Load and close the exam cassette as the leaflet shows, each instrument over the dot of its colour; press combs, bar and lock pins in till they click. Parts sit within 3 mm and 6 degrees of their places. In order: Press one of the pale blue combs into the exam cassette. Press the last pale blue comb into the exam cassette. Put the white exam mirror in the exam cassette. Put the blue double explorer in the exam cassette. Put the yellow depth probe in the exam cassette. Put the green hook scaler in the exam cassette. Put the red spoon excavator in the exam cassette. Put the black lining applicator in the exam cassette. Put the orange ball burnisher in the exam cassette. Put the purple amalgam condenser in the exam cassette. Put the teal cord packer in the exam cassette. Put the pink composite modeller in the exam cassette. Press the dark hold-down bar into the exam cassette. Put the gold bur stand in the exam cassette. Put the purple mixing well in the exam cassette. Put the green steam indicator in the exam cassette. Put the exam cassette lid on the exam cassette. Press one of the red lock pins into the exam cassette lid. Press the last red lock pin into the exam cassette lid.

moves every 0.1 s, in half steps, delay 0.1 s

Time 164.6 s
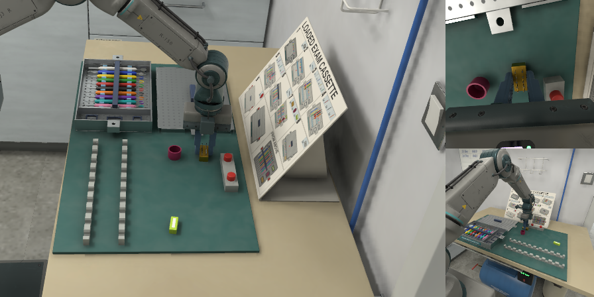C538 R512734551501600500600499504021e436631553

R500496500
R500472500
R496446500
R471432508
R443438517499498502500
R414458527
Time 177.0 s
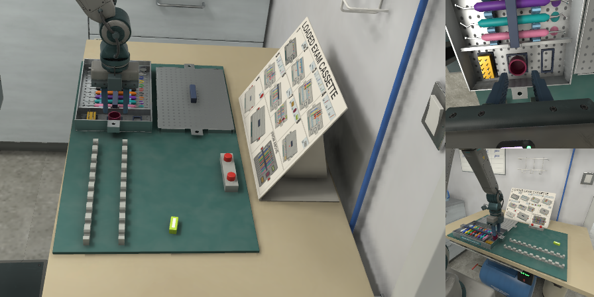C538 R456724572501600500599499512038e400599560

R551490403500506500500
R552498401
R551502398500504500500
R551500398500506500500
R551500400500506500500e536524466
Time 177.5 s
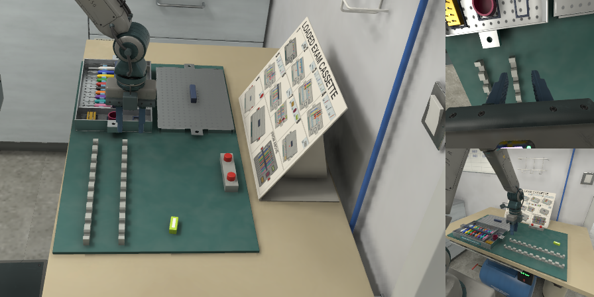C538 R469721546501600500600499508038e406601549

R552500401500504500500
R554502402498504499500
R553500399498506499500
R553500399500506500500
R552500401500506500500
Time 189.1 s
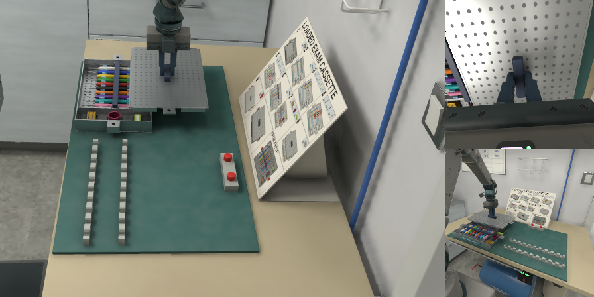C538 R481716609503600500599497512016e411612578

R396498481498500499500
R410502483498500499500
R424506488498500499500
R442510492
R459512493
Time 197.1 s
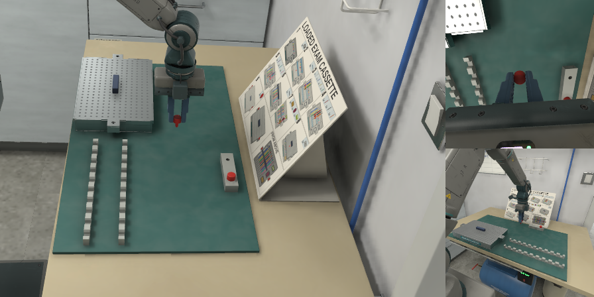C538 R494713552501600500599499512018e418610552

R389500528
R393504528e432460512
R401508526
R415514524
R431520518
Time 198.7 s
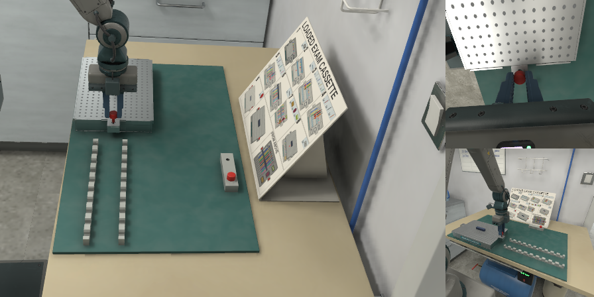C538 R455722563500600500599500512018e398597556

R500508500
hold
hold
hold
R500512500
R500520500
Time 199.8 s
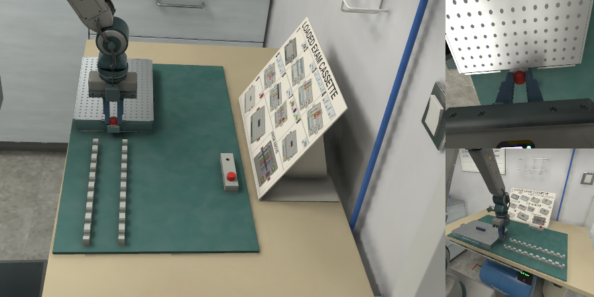C538 R455726563501600500599499512018e401599556

R499506502
R499500502
R500496500
hold
hold
R500496500500500500516
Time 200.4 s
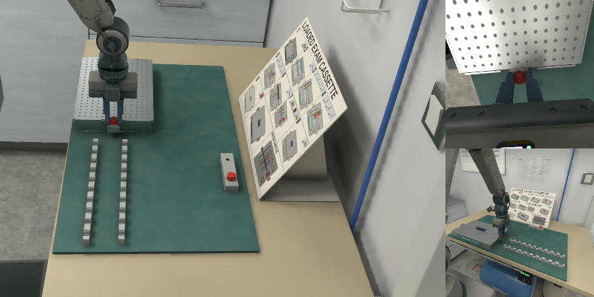C538 R455726563500600500599500512018e401599556

hold
hold
hold
R500496500
R508476497
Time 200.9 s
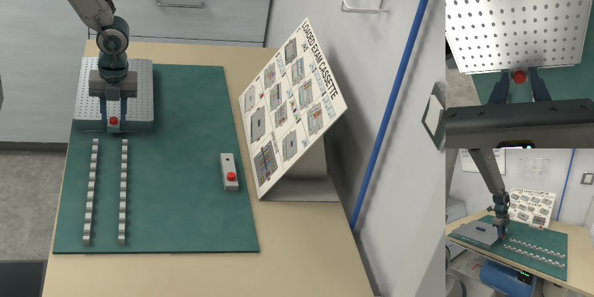C538 R455725563500600500599500512034e401598556

R520456490
R551458473
R580474459
R601488451
R607496449e564538491
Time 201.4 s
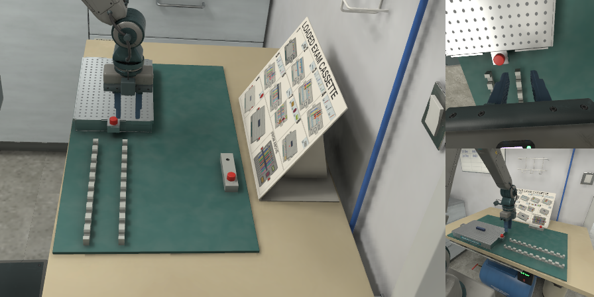C538 R468717557500600500599500512034e401599554

R606498447
R606500447
R606502447
R605502448
R605502448
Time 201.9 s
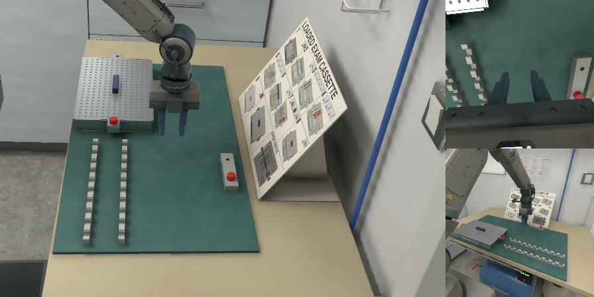C538 R495717543500600500599500512034e419610549

R605502448
R600506449
R594510452
R580516459
R565520467
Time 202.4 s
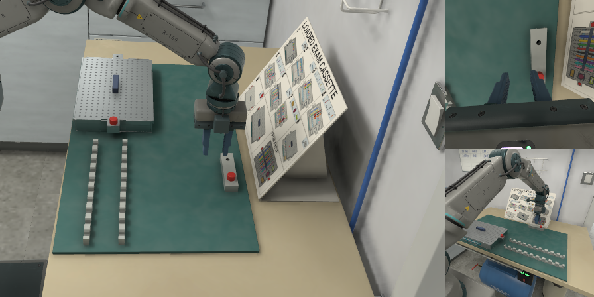C538 R520718530500600500599500513034e436630542

R544526477
R529530485
R514520494
hold
hold
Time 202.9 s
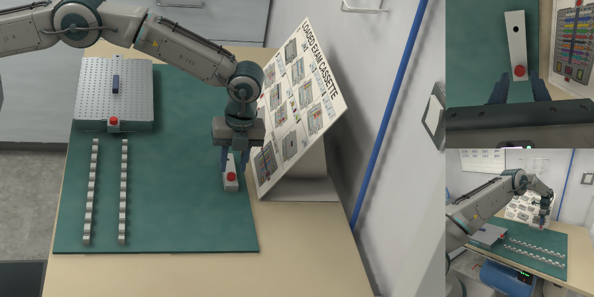C538 R529724526500600499599500513034e444646537

hold
R500516500
R499530502
R499534502
R500524500
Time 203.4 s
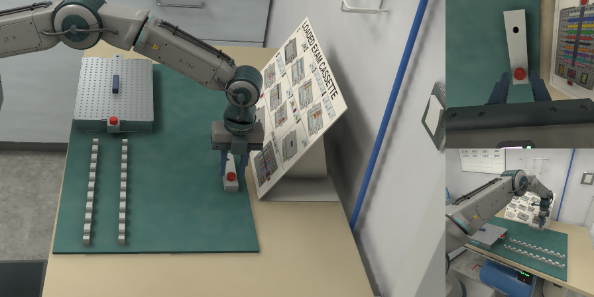C538 R529728526500600499599500513034e444647537

R500514500
hold
R500500500
hold
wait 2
R500500500500500500466
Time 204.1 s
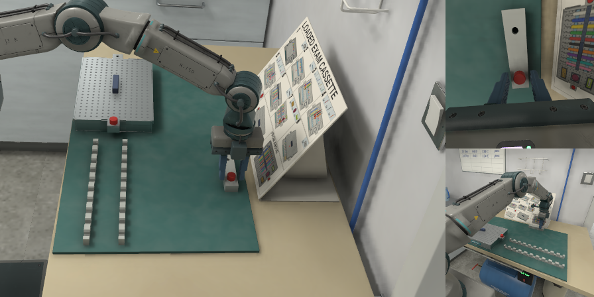C538 R529730526500600499599500513034e445648537

hold
hold
hold
R500484500
R500458500
R492432512
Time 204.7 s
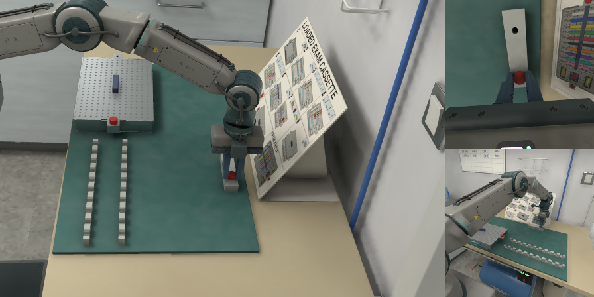C538 R529730526500600499599500513018e445648537

R479422530e474440525
R460432556
R445454578
R434478590
R432490594
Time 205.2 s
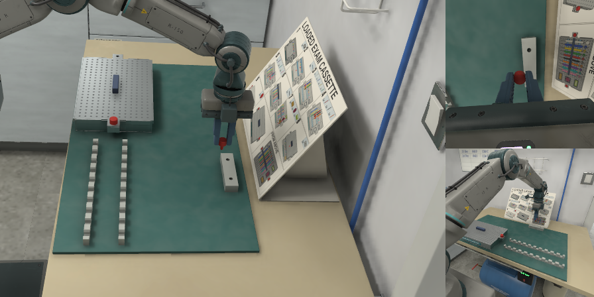C538 R522714536501600499599499512018e437632544

R432496594
R432498594
R432500594
R432500594
R432500594
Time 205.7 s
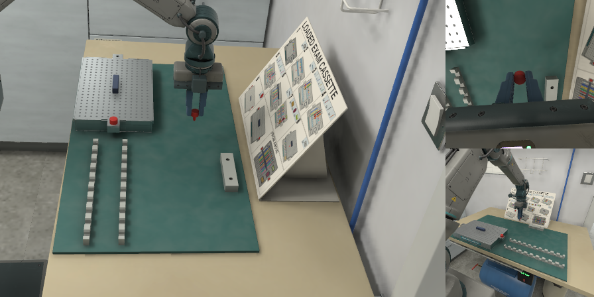C538 R505712561501600500599499512018e425617556

R432498594e456472545
R432498594
R432498594
R432500594
R433500592
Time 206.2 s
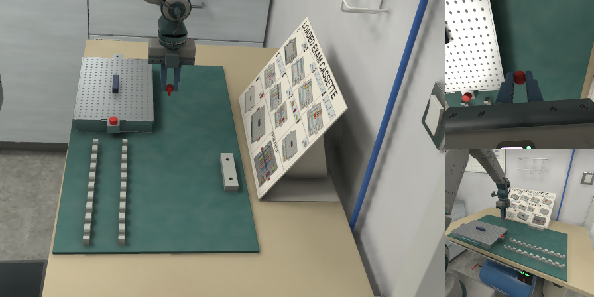C538 R486712587501600500599499512018e413609567

R432500594
R432498594
R432500594
R433500592
R433500592e464498543
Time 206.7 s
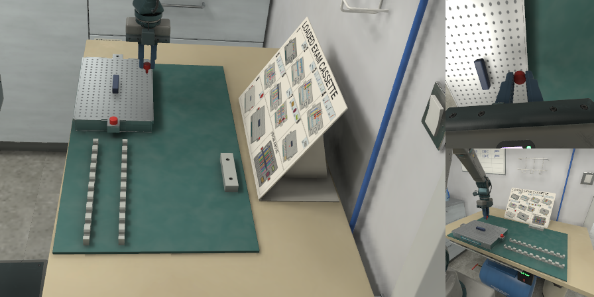C538 R468712612501600500599499512018e404606576

R432500594
R433502592
R439508584
R446512574
R454518562
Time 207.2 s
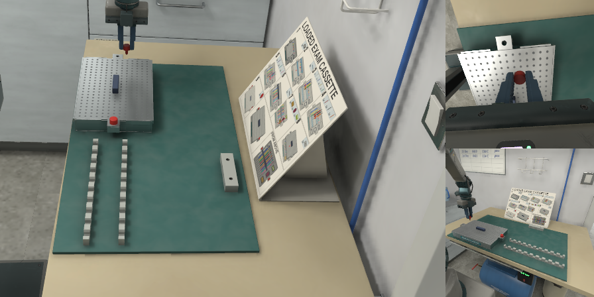C538 R452713635501600500599499512018e396607586

R466524548
R479530530
R489526514
R496514505
hold
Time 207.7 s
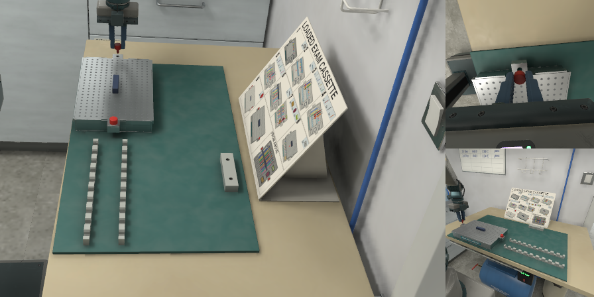C538 R446719644501600500599499512018e395610593

hold
hold
R501508498
R498514499
R498518499
R498514499
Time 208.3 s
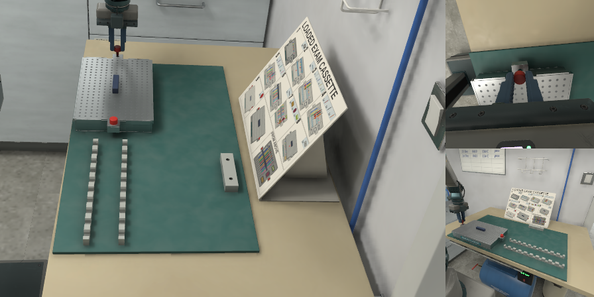C538 R445721644501600500599499512018e396611594

R500510500
R500508500
hold
hold
hold
R498512499
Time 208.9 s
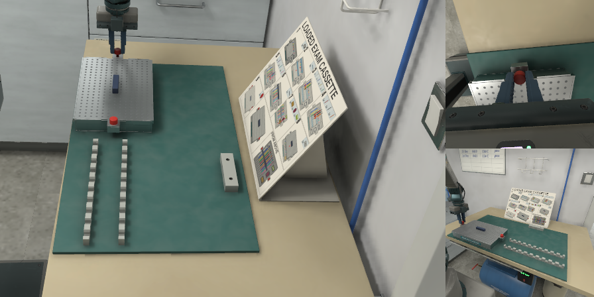C538 R445723644501600500599499512018e396612594

R498520499
R498524499
R498522499
R498522499
R497514501
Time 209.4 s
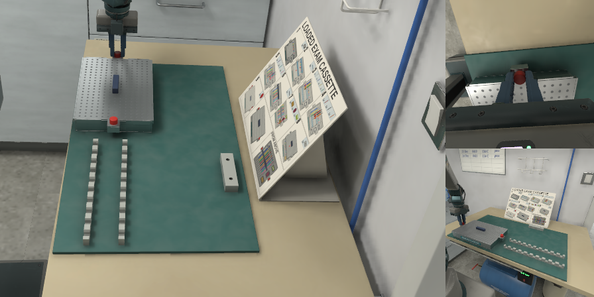C538 R446726644501600501599499512018e397613595

R497510501
R497506501
R497502501
R497498501
hold
hold
R497496501500500500532
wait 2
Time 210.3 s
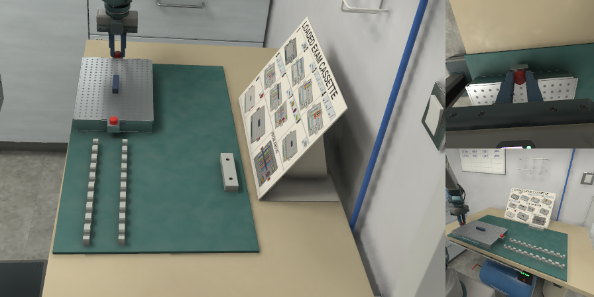C538 R446726644501600500599499512018e397613595

hold
hold
hold
hold
hold
R501490498
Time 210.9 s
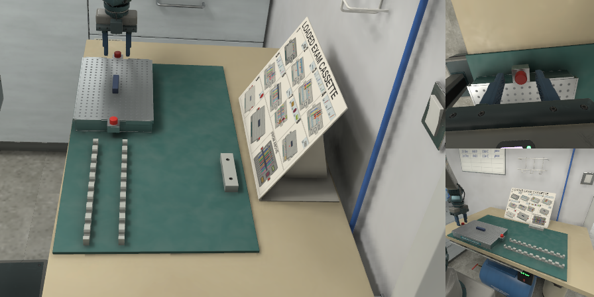C538 R445725645501600500599499512050e397612595

R501472498
R499450497
R495432496
R486422487
R471420473
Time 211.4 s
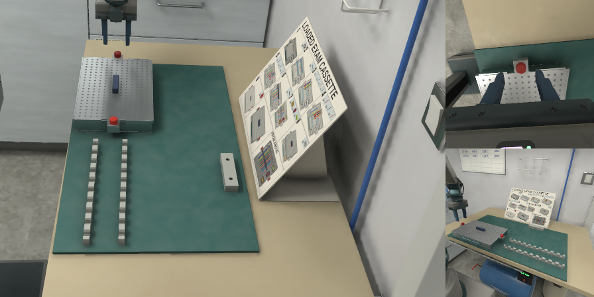C538 R445716644501600500599499512050e394608591

R461430461
R457446455
R460462459
R467472466
R477482478
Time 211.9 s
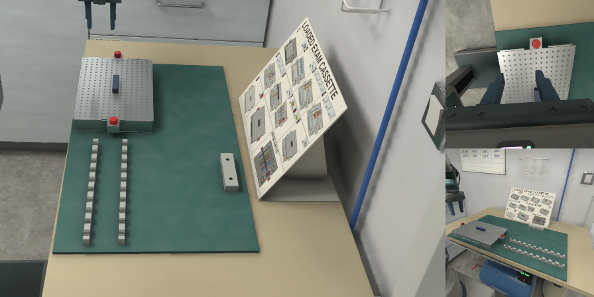C538 R436700635501600501599499512050e384598579

hold
hold
R500500500
hold
hold
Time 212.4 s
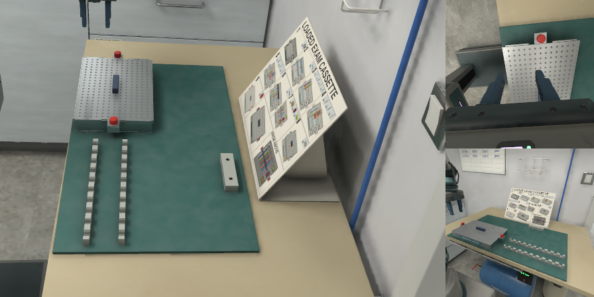C538 R433698632501600500599499512050e381596576

hold
hold
hold
hold
hold
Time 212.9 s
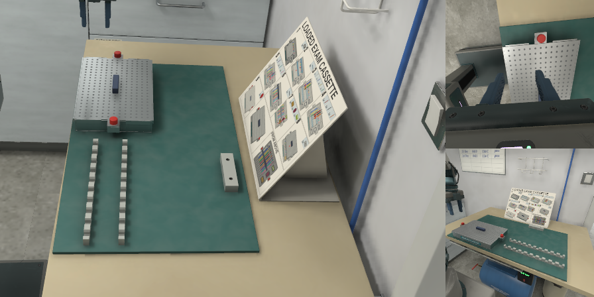C538 R433698632501600500599499512050e381596576

hold
hold
hold
hold
hold
hold
hold
hold
hold
R500500500
done
